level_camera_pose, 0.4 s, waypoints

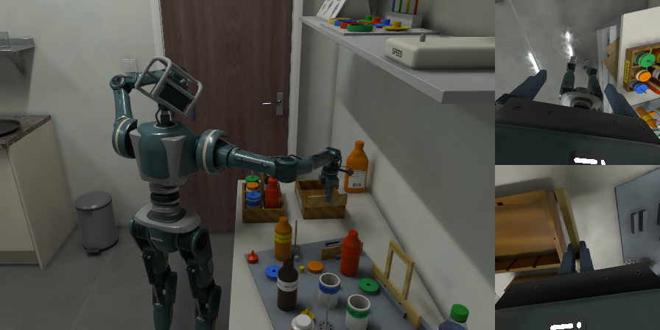R 349 845 1516, -1 100 0, 12 0 -99, 9. L -327 567 1867, 0 100 0, 92 0 -40, 110. Base. Camera 982, 0 41 91, 100 1 0
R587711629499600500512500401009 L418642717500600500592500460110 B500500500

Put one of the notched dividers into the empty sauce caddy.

R587716665500600500503500400000
